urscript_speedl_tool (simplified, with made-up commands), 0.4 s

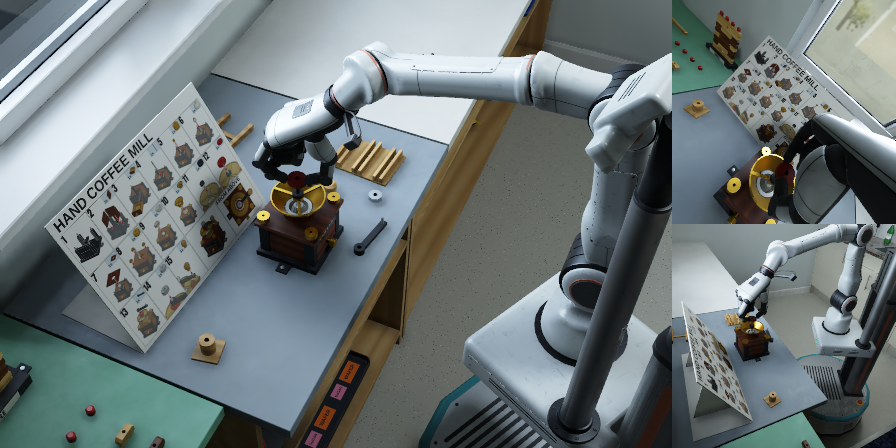R -80 1216 1197, 0 100 0, -98 0 17, 15, tips 24 40 155, 24 91 156, 9 63 95, -14 59 84, -30 57 76. Base. Camera 1389, 0 74 67, 100 1 0

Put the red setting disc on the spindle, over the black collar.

speedl(in_tool([0.000, 0.000, 0.030, 0.00, 0.00, 0.00]), a=5)
rq_move(255)
set_thumb([0.000, 0.000, 0.000])
set_index([0.000, 0.000, 0.000])
set_middle([0.000, 0.000, 0.000])
set_ring([0.000, 0.000, 0.000])
set_little([0.000, 0.000, 0.000])
set_base([0.000, 0.000, 0.000])
